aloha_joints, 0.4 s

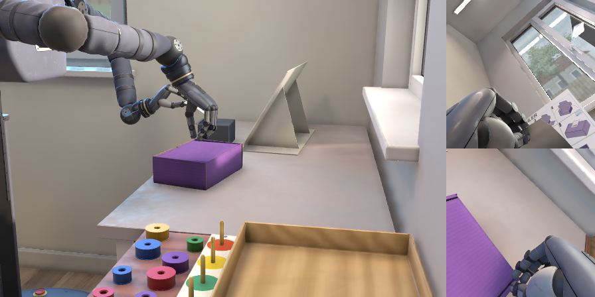R joints 84 28 -98 96 57 -69 71, 562 -61 139, -17 -2 -99, 98 10 -17, 3, tips 15 38 124, 21 56 126, 4 56 125, -13 56 122, -27 59 109. L joints 2 80 -73 103 -93 -94 156, 392 439 142, 97 4 -23, -23 -1 -97, 0, tips 15 -42 124, 21 -53 125, 4 -54 125, -12 -49 121, -28 -50 109. Torso joints 721. Base. Camera 922 -1394 436, -21 95 -24, 98 22 0
[0.032, 1.390, -1.271, 1.797, -1.614, -1.641, 2.728, 0.00, 0.015, -0.042, 0.124, 0.021, -0.053, 0.125, 0.004, -0.054, 0.125, -0.012, -0.049, 0.121, -0.028, -0.050, 0.109, 1.468, 0.485, -1.715, 1.682, 1.001, -1.205, 1.234, 0.03, 0.015, 0.038, 0.124, 0.021, 0.056, 0.126, 0.004, 0.056, 0.125, -0.013, 0.056, 0.122, -0.027, 0.059, 0.109, 0.721, 0.000, 0.000, 0.000]

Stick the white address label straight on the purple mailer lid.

[0.143, 1.327, -1.322, 1.917, -1.652, -1.579, 2.562, 0.00, 0.016, -0.051, 0.120, 0.020, -0.047, 0.123, 0.004, -0.053, 0.124, -0.012, -0.049, 0.121, -0.028, -0.051, 0.109, 1.468, 0.486, -1.715, 1.683, 1.001, -1.206, 1.235, 0.03, 0.015, 0.038, 0.124, 0.021, 0.056, 0.126, 0.004, 0.056, 0.125, -0.013, 0.056, 0.122, -0.027, 0.058, 0.109, 0.720, 0.000, 0.000, 0.000]
